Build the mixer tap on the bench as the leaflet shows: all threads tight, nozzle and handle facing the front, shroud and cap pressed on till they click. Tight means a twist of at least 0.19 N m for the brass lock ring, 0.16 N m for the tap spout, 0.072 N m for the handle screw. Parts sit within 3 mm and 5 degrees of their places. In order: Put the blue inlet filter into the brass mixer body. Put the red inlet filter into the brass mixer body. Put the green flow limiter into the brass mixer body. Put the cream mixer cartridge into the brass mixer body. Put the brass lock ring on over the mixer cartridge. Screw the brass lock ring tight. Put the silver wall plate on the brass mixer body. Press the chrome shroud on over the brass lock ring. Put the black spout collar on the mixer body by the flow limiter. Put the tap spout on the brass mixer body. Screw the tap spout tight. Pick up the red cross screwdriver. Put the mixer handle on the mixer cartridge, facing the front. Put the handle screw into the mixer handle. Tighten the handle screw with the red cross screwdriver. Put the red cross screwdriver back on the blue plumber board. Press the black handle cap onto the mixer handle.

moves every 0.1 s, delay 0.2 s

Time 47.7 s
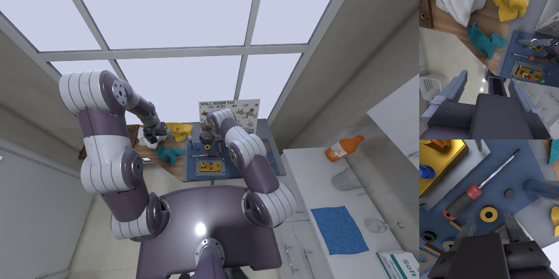C558 R494722368500600500411500545064e510609331 L432661344500600500600500507094e440549301

R501506499
R501501499
hold
R500499499500500500469
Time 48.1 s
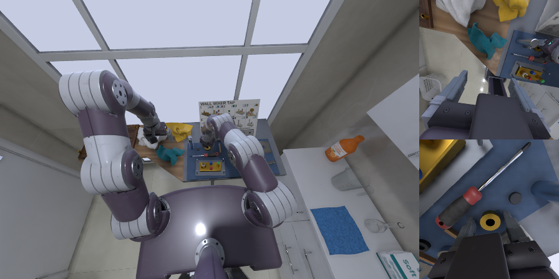C558 R494727368500600500411500545064e510613331 L432661344500600500600500507094e440549301

hold
hold
hold
hold
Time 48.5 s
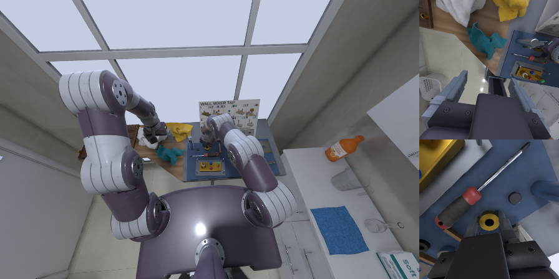C558 R494727368500600500411500545042e510613331 L432661344500600500600500507094e440549301

hold
R501490499
R501479497500499500500
R499468489500494500500
R498461479500488500500
R496462468499481500500
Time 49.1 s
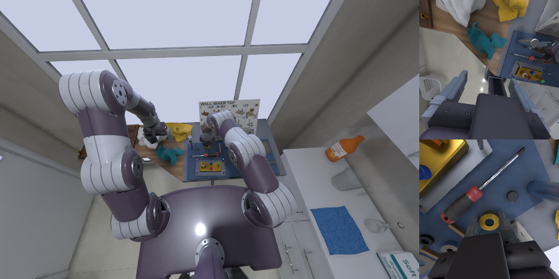C558 R494719366500600501409500541042e510603329 L432661344500600500600500507094e439549301

R494467458499476499500
R493474452499472499500
R494480450499471499500
R494485451499471500500
